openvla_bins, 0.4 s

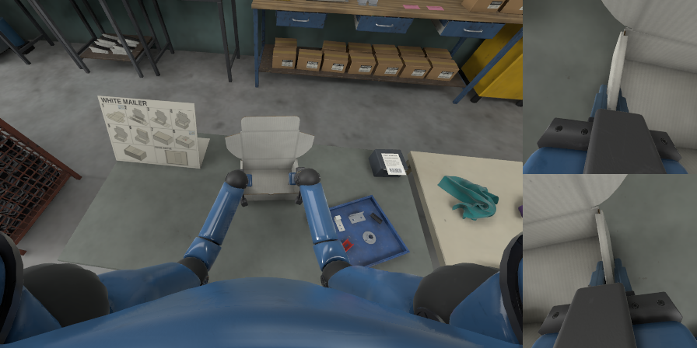R 156 20 946, -3 2 100, 100 -2 3, 19. L -86 31 943, -1 4 100, 100 -3 1, 13. Base. Head 0 58. Camera 841, 0 -53 -85

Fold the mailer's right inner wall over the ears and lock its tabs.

128 128 128 129 129 127 24 128 128 128 128 128 128 10 128 128 128 128 128
